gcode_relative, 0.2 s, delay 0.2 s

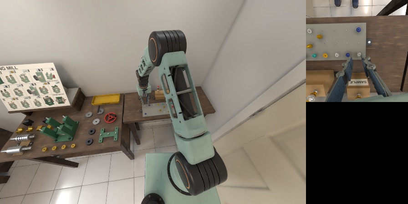R 531 191 59, 0 0 -100, -34 94 0, 28. Base. Camera -5 134 734, 62 -1 -79, -2 -100 0

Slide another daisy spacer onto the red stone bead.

G91 G1 X-0.1 Y0.3 Z-0.7
